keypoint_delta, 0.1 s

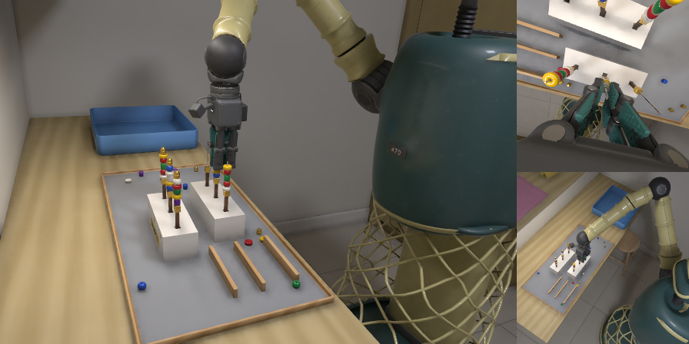R -61 339 888, 0 100 0, -40 0 91, 12. Camera 499, 2 38 93, 100 -6 0

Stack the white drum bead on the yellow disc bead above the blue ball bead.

R500502501506499484493499514
